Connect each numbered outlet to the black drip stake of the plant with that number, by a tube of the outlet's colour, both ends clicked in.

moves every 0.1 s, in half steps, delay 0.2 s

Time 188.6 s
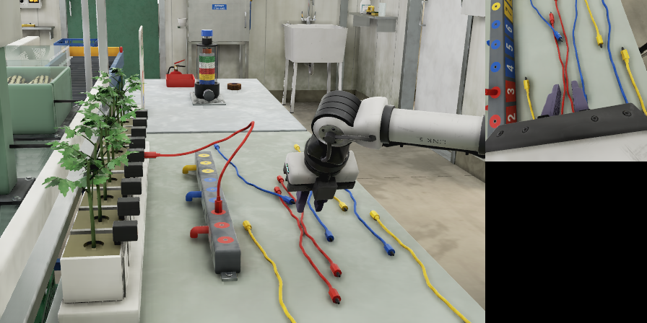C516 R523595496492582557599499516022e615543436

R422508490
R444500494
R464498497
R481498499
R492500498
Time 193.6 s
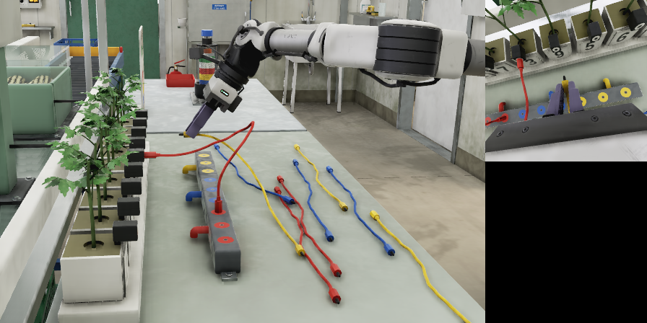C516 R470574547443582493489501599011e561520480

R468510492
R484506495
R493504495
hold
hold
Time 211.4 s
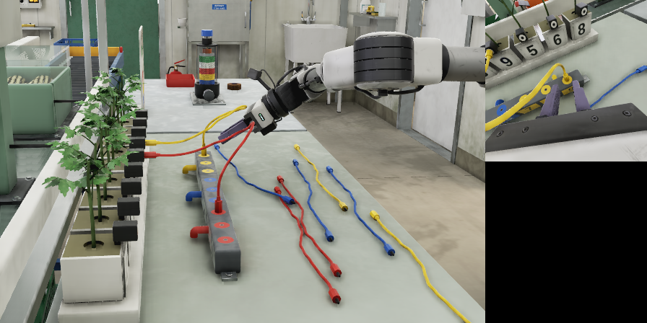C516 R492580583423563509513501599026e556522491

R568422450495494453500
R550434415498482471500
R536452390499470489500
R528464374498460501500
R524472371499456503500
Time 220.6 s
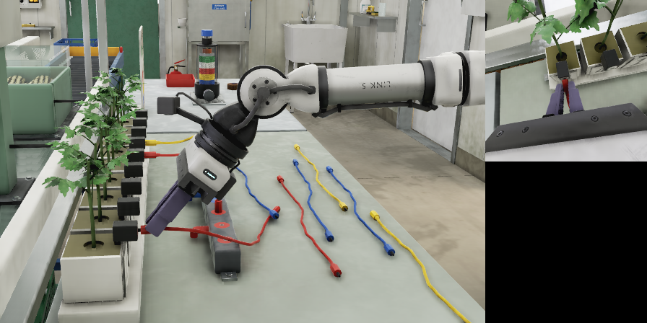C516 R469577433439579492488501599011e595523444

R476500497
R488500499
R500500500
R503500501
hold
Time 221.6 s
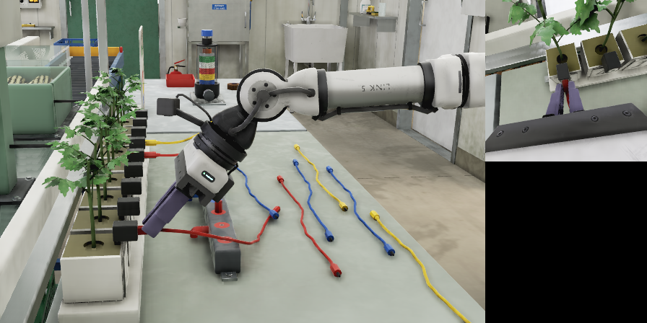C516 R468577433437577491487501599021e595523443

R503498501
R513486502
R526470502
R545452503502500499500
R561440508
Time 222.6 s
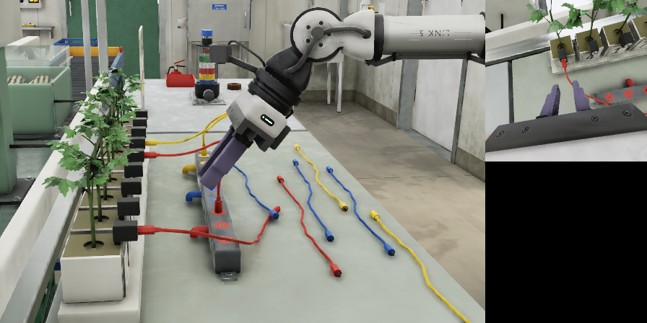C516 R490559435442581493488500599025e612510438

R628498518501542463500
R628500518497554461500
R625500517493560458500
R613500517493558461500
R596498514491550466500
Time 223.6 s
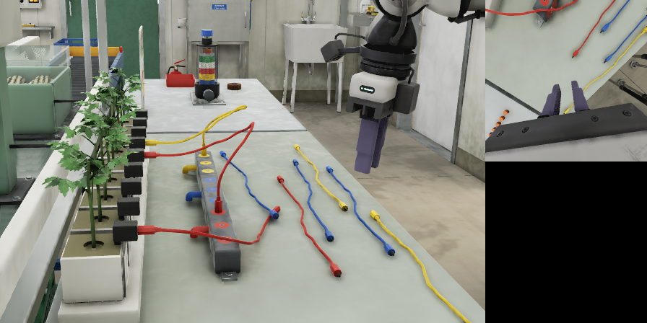C516 R542557442493600505553500585022e637500436

hold
B499498500
B497493500
B493484500
B490476500
B487469500
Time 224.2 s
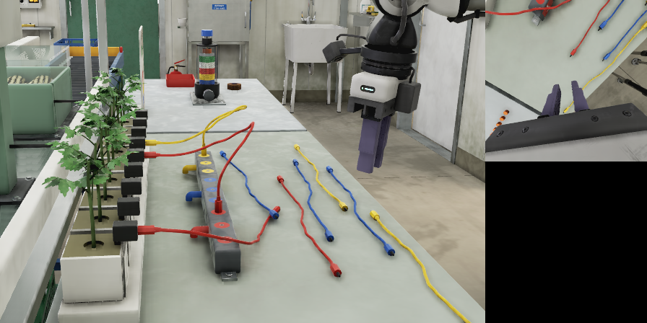C516 R542557445493600505554500584022e637500439

B485464500
B483461501
B483461501
R500500500 B483462500
B485464500
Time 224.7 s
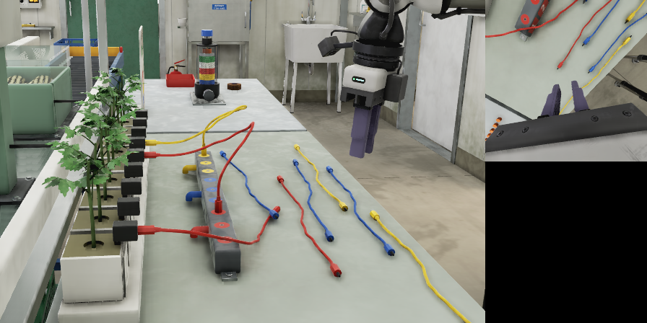C516 R543557463493600505554500584022e637500455

B487468500
B489475500
B492483500
B496491500
hold
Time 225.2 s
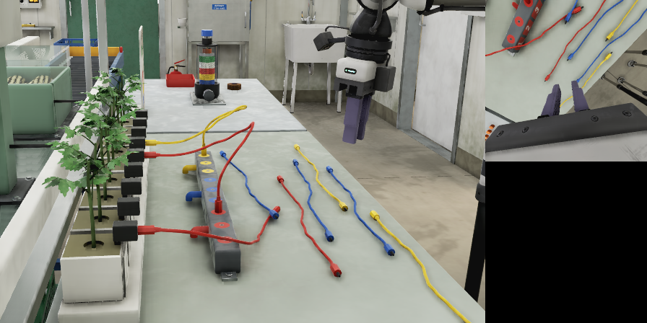C516 R544557481493600504554500584022e638500474

hold
hold
hold
hold
hold
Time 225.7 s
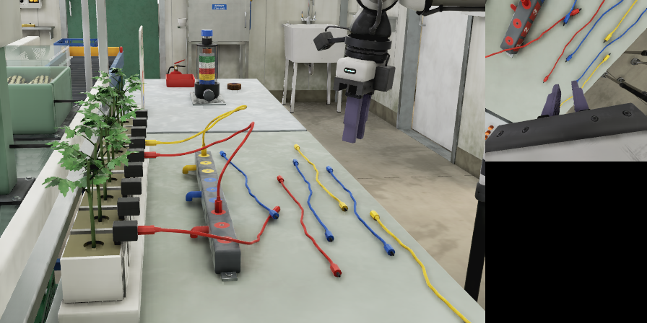C516 R544557482493600505554500584022e638500476

hold
R498502517501502502500
R494506540502504504500
R489510565506506506500
R484512585506510508500
R482514607507512510500
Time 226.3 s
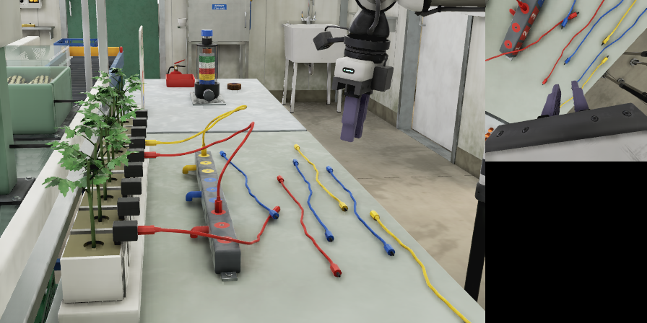C516 R543558486492600505555500584022e638500476

R480516620507512510500
R480518624508512511500
R480520624510514510500
R481520626510514510500
R479518627510514510500
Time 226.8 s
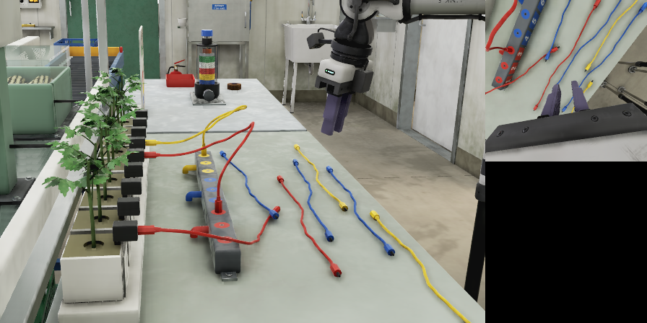C516 R538562516484598513564500577022e631503476

R479518627511514512500
R478518625511514512500
R480518624512512510500
R481518626512510510500
R481516626512510510500
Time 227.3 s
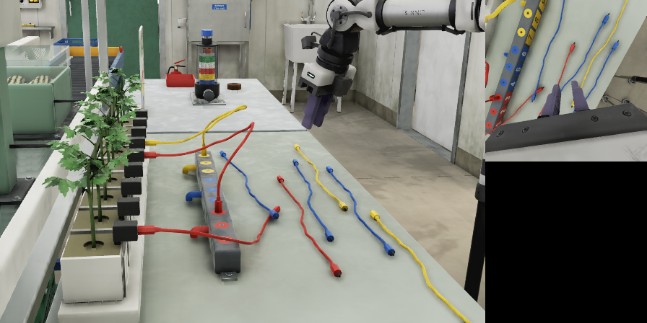C516 R533567549477594525573500568022e615506479

R481512626512510510500
R480512624512508510500
R480512624512508510500
R480514624512510510500
R478518625512512510500
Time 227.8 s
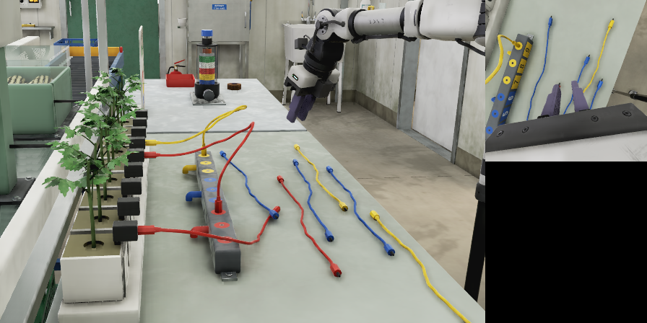C516 R528570579472590535578500563022e598508486

R479526622512516510500
R476538613511522508500
R466568573507536505500
R452592528504546503500
R427592496501538502500
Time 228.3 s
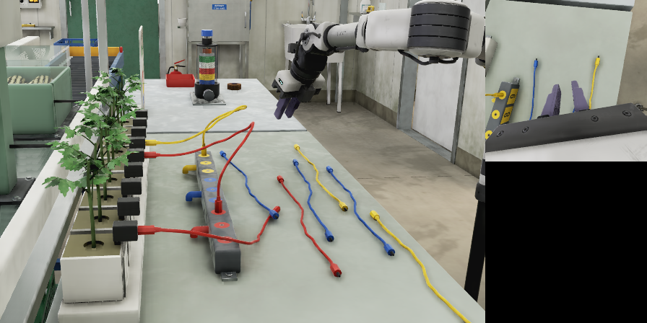C516 R523576611472583548586500552022e577515501

R408572486501524502500
R405544483500512500500
R412524484
R430508488
R451502492
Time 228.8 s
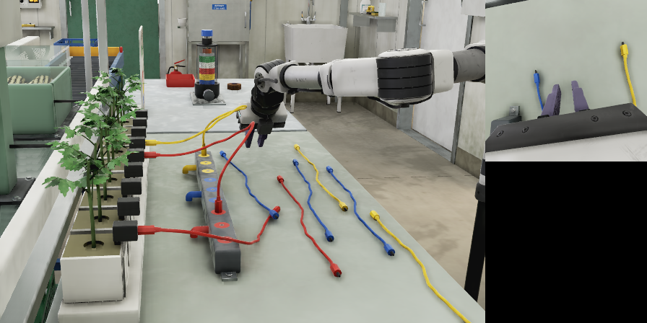C516 R502597613486582555597499525022e567536512

R470500495
R485500497
R493500499
hold
hold
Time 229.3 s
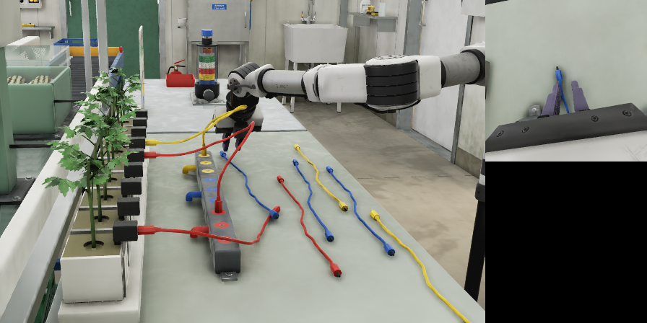C516 R493598611486583555597499525022e565538515

hold
R494500506
R488502511501498502500
R481506519
R478512523500498500500
R482518526
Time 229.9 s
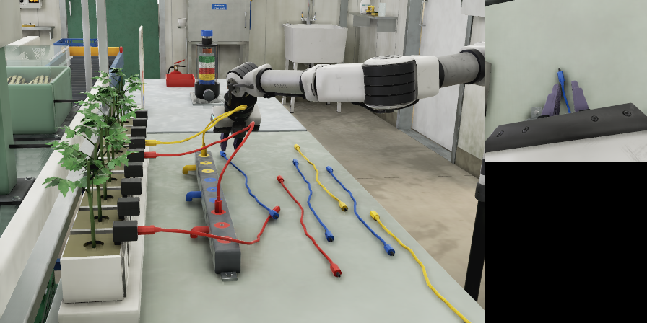C516 R491598612485582555597500526022e564538517

R488524520
R492524511
R497518504
R501510502
hold
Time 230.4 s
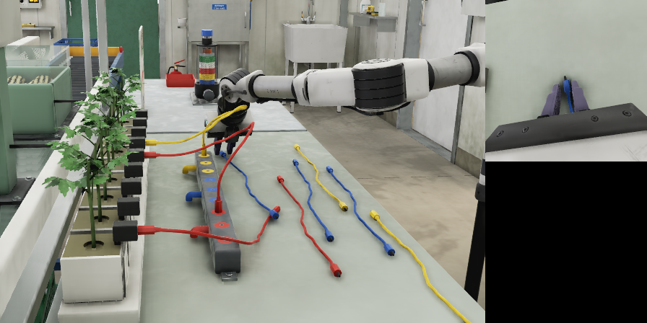C516 R487603617485582555596500527022e561541523

R500502500
R500502500500500500478
hold
hold
hold
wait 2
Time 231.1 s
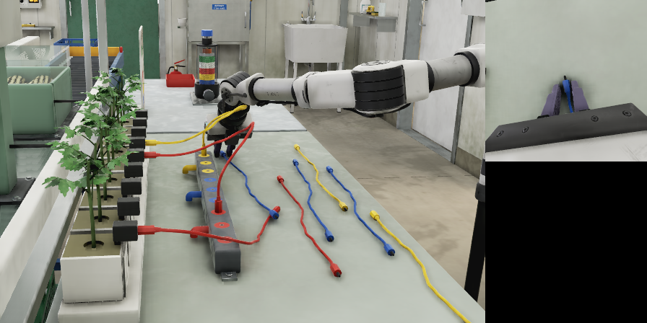C516 R488604617485582555596500527017e561541523

hold
hold
R501492511
R504482525
R506470545500498500500
R504464559498496501500
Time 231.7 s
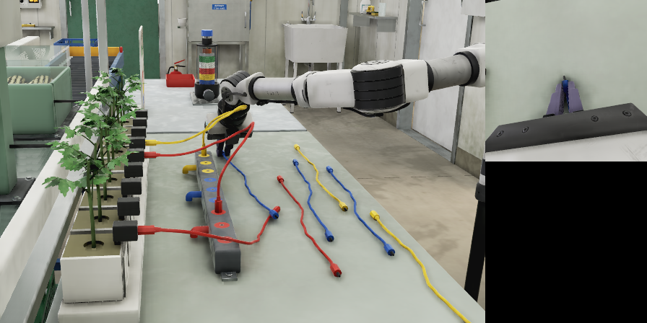C516 R488602620485582555596500527010e560540524

R501458574500492500500
R499458582500488500500
R498464581500488500500
R497472570500488500500
R493480551500490500500
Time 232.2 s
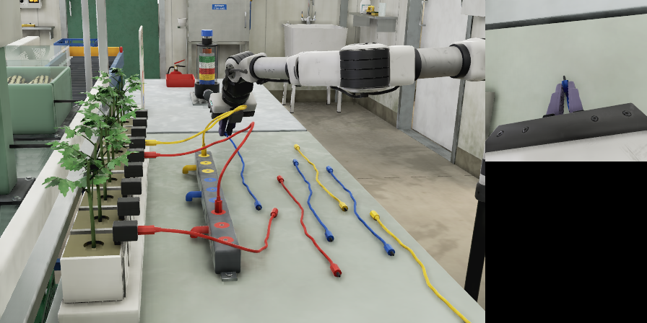C516 R488592638481583553594500534010e555532537

R496488534501492502500
R498494517
R498498505500498500500
R500500500
hold
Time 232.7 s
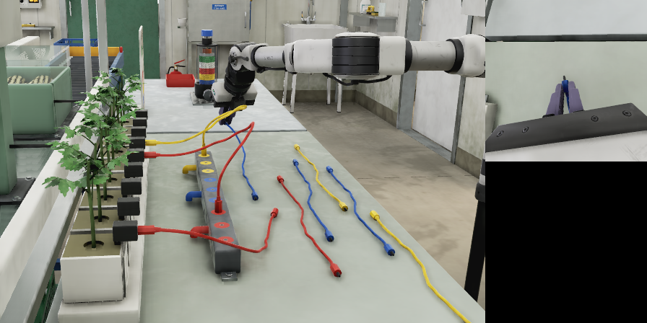C516 R487589646477582552592501539011e553530543

R499498498500498500500
R494488489500488500500
R489474476500476500500
R483458459500460500500
R476448443500446500500
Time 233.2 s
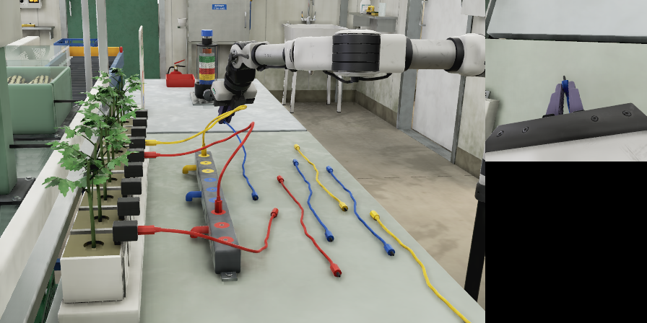C516 R486588645474583550589500545011e553528543

R470448423500434500500
R468456406500426500500
R467466395500426500500
R469474392500428500500
R464482390500432500500
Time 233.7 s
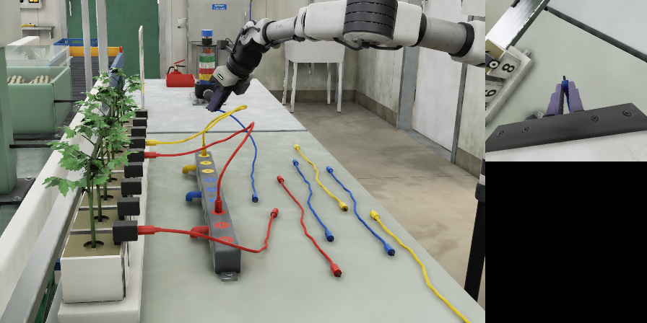C516 R479575623450582526548501588011e558508535

R459490393500438500500
R447502392500444500500
R439510399500450500500
R434514424500466500500
R433516452500482500500
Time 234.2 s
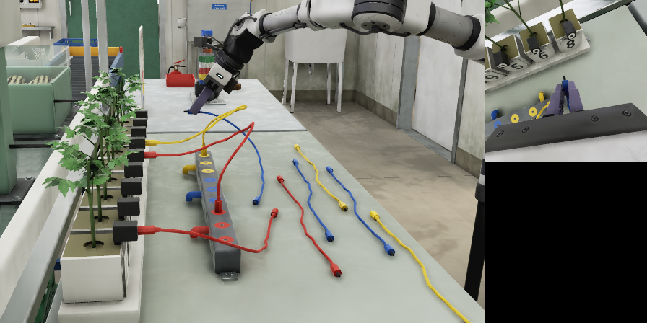C516 R466573595443582497495501600011e560505533

R445516477498494501500
R460514492
R478506501
R489502501
R496500502
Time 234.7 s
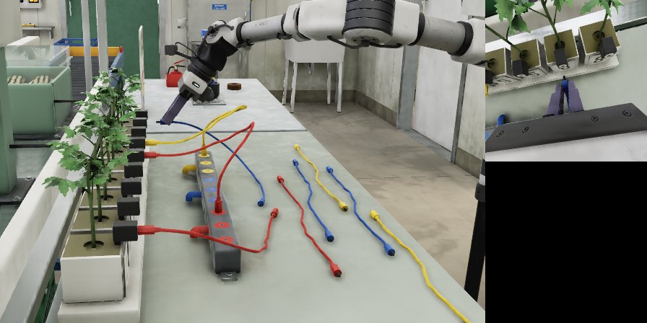C516 R454577589444582491487502599011e557511537

R498502501
hold
hold
hold
hold
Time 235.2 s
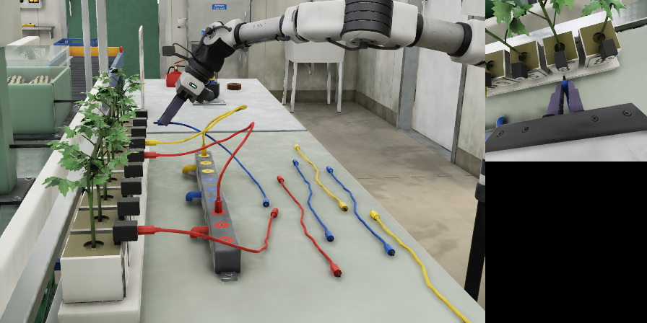C516 R453577589443582491487502599011e556512539

hold
R491498500
R484498500502498499500
R484500500
R487500498
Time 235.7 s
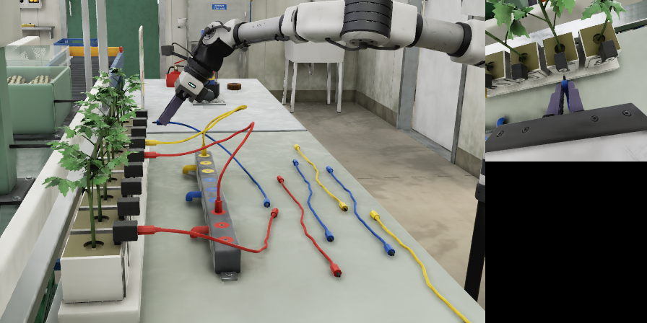C516 R452577589443582492487502599011e556512539

R487500498
R487500498
R486500499
R481500499
R476500497
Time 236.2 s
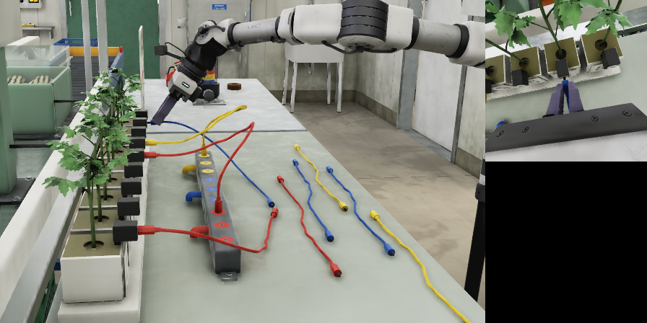C516 R449577588444583491487501599011e555514542

R473502496
R470500495
R469500496
hold
hold
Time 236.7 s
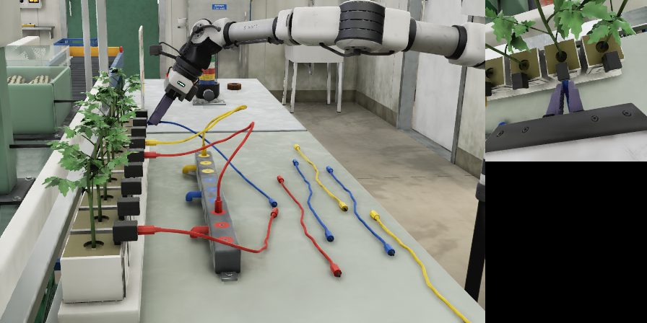C516 R447577588447584491486502599011e554516545

R490498498500502509500
R503498501
R505498502
hold
hold
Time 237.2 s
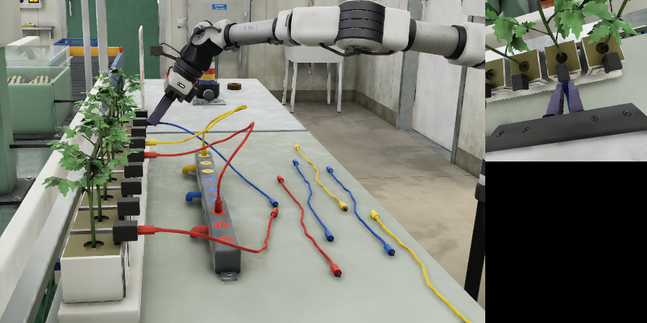C516 R447577588444582491487501599011e554515544

R500498500
hold
hold
hold
R503498501500500500514
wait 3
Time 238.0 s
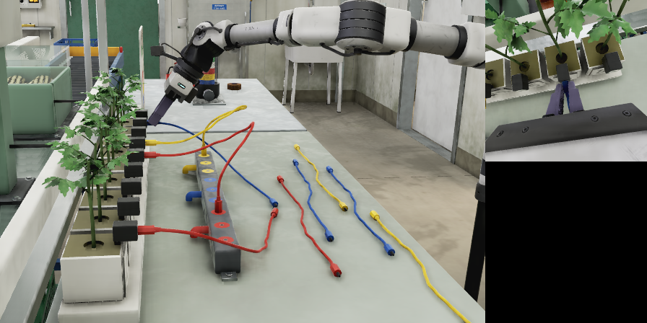C516 R447577588444582492487501599011e555515543

hold
hold
hold
R510490502
R524474503
R540450506
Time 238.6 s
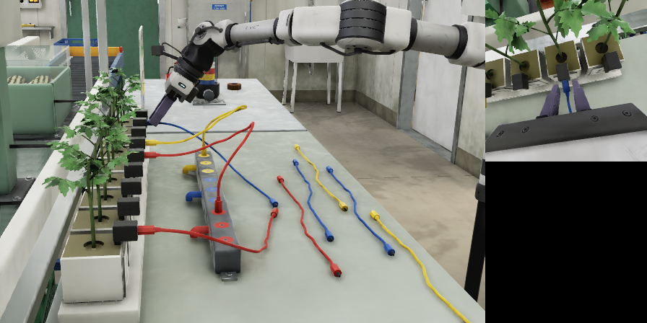C516 R447577588444582492487501599025e555514542

R549434508501500497500
R558416510502500495500
R566406510502500490497
R582418501501504481500e526462463
R596442485503512471500e524492444
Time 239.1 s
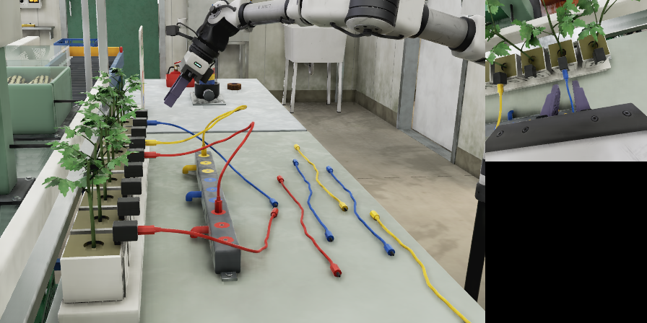C516 R457563589444583492487501599025e559504536

R599470456503526462500e528508426
R596488428501540454500
R591498412497550452500
R590500409494556451500
R590500409488556452500
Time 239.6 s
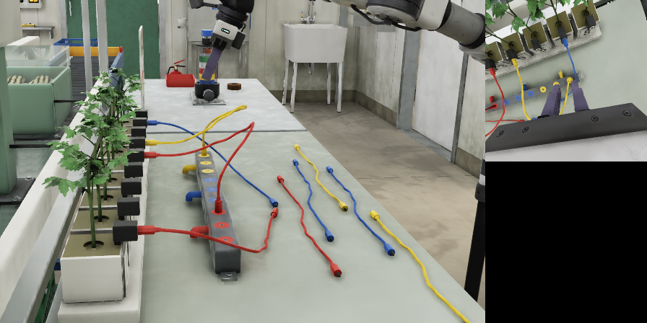C516 R481549582467594500504501600022e567500521

R590500409484554454500
R591510411481550456500e522488477
R591524412477544458500e523484479
R590538418475540461500e521496475
R587550421474536464500e518506474
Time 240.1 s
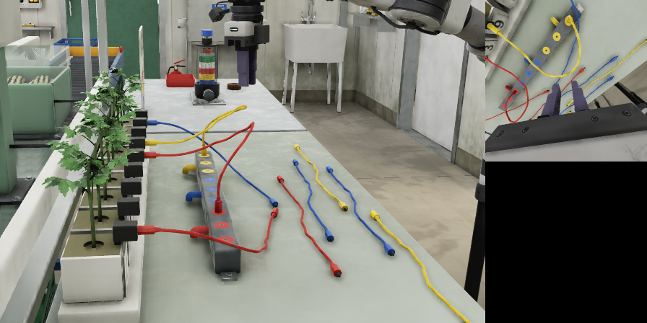C516 R504550559507600495549501587022e574500510

R582562424473534467500
R578570426472534469500
R572582434472540474500
R561594445476546481500
R526602463483556489500
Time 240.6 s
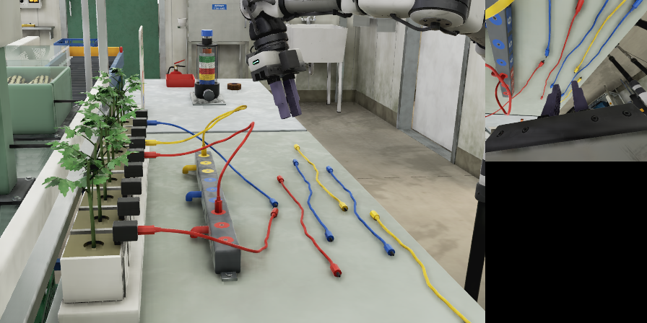C516 R528565537531588463577500563022e580502502

R488602482493566495500
R453582493499550498500
R434556492501524502500
R436532491
R449514493
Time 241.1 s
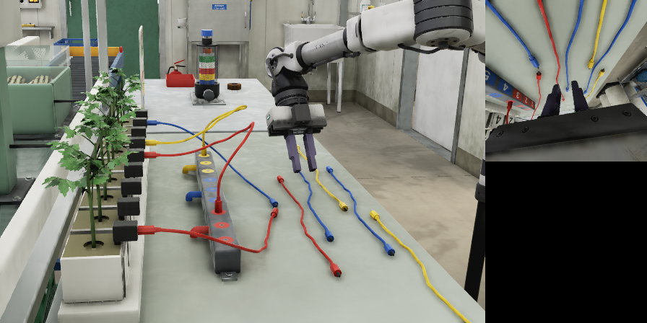C516 R529587530515581444597498524022e579509501

R469504496
R483500498
R491500500500500500500
hold
hold
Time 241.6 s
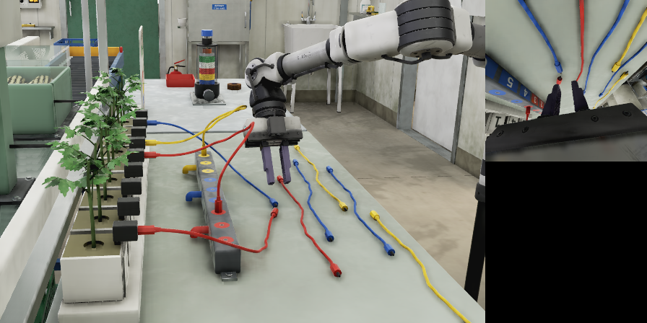C516 R518592529513582444598499521022e573513505

hold
R498506501
R494514506498502501500
R491526509498504501500
R490534510500504500500
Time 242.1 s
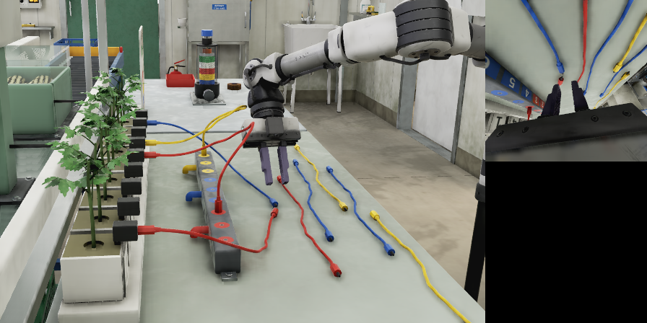C516 R517593529513581443598499521022e573514506

R493538508500504500500
R496536505
R498528501
R498520501
hold
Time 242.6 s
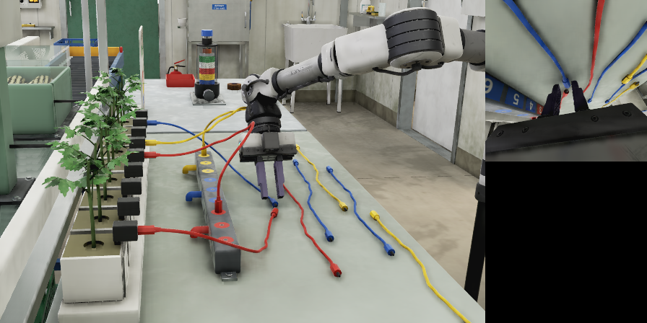C516 R515601531512581443598499519022e570518508

hold
R500500500
R500500500503500501478
hold
R500500500500500500500
hold
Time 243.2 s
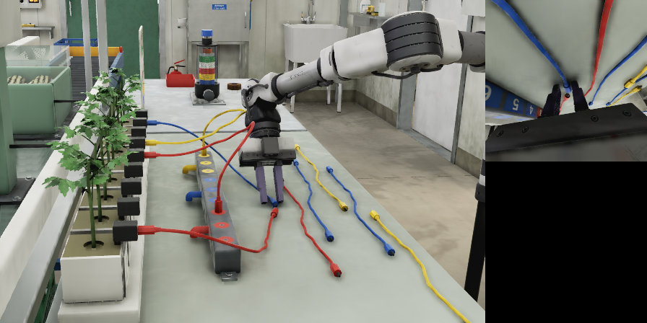C516 R515603531511581443598499518022e570519508

hold
hold
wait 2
R506484506
R516468517
R535462536504498500500
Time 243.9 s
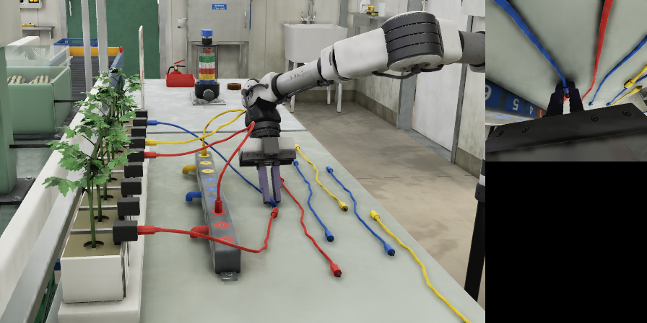C516 R515603531511581443598499518012e570519508

R553464553510492502500
R544448561523480506500
R522426558538468511500
R494414540551458518500
R475414518556452524500e564504434
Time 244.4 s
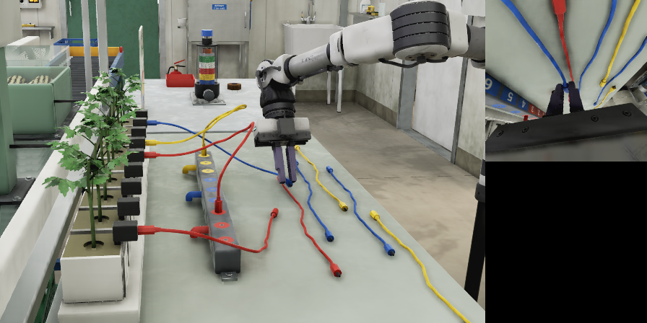C516 R524591542513588454596500527012e575512503

R465422503558448532500e571518430
R461436496557448538500e579526431
R452448487552448542500
R446456479548450547500
R439462476541450551500
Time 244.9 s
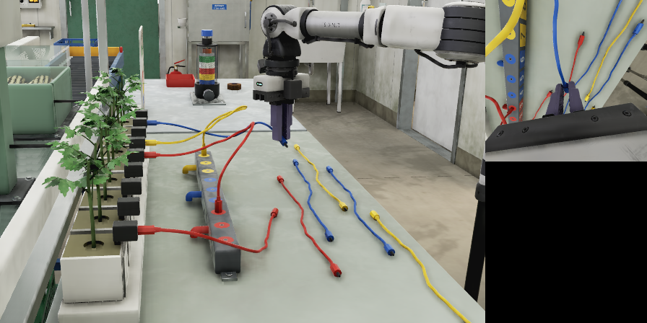C516 R518573546499600500578501562012e589514490

R436468473536450555500
R429476474531448558500
R425492479525450559500
R423530491519456556500
R425568504513464550500e493628513
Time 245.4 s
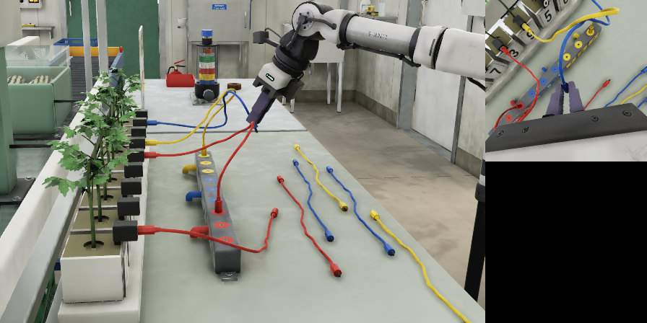C516 R502563540449583523541501591012e608526478

R439586510507476535500e482630526
R454584511503486519500e481600528
R472566506499494507500e486558521
R485550506e491534514
R494530501e497516506
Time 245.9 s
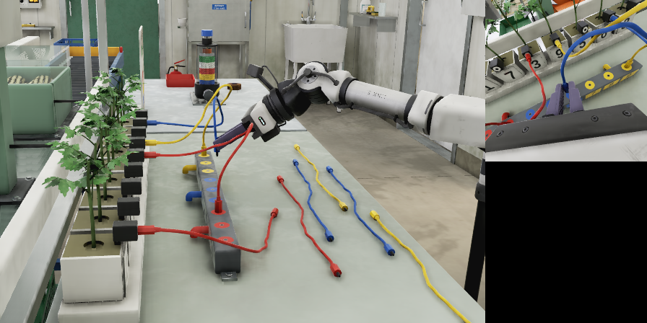C516 R485579540418556512514500599012e606554482

R498516501
hold
hold
hold
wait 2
R497508499500498500500
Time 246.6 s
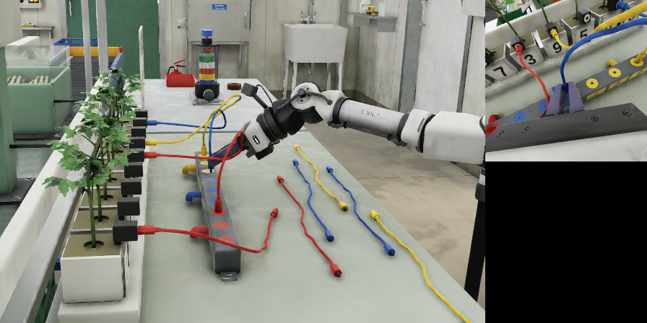C516 R483585541418556511514501599012e606556483

R497516499
R497518499
R499514498
R500512500
R500512500
R500508500
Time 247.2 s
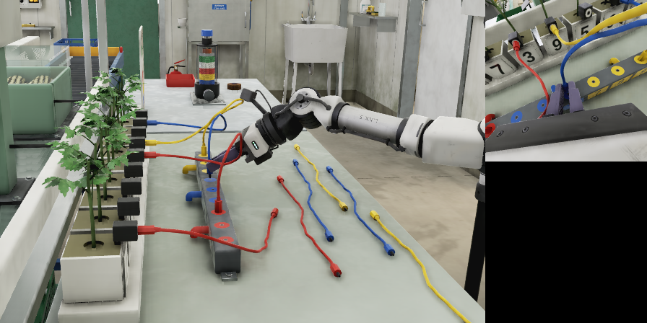C516 R483588541418556511513501599012e606558483

hold
hold
R500510500
R500514500
R500514500
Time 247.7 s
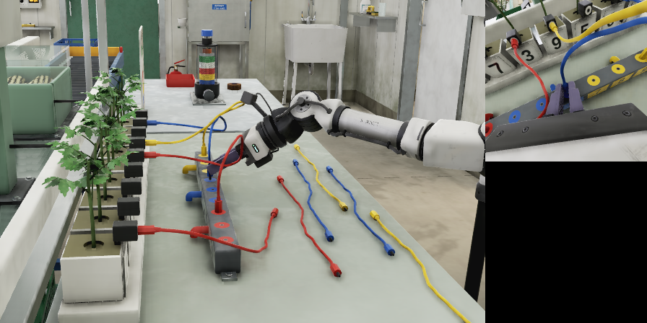C516 R483589541417555511513501599012e606559484

hold
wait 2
R497516499
R497524499
R497530499
R497538499
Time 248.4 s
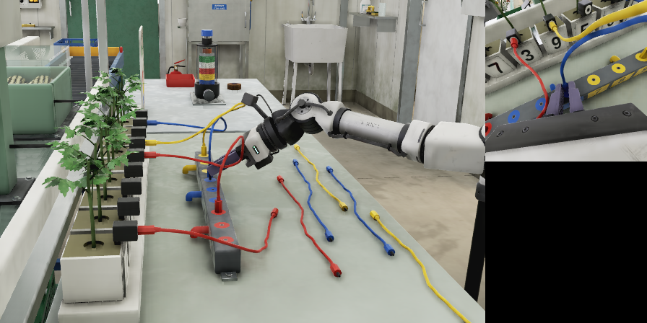C516 R483589541417555511513501599012e607561484

R497542499
R497544499
hold
R497534499500498491500
R498518501e490486498
